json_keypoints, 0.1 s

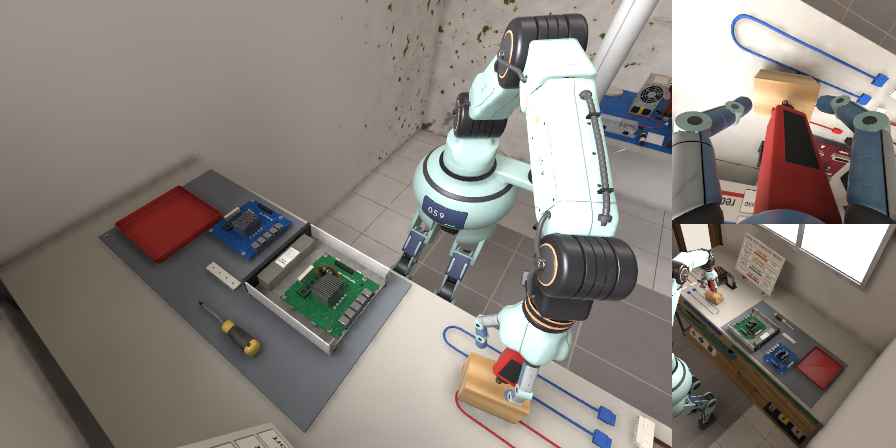R 511 295 140, 2 4 -100, 15 99 4, 84, tips 0 -49 147, 43 24 147, -45 25 147. Base. Camera 850 212 703, -54 -44 -72, -61 79 -3
{"arm": {"points": [509.0, 290.8, 260.2, 503.6, 244.0, 138.2, 518.8, 346.6, 142.3], "thumb": [0.0, -48.5, 146.6], "index": [43.3, 24.3, 146.8], "middle": [-45.0, 24.9, 146.8]}, "base": [0.0, 0.0, 0.000]}

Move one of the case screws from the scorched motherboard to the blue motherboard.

{"arm": {"points": [508.9, 290.8, 259.9, 503.3, 242.8, 138.0, 518.8, 347.6, 142.1], "thumb": [0.0, -51.2, 146.6], "index": [44.2, 25.3, 146.6], "middle": [-44.5, 25.0, 146.7]}}
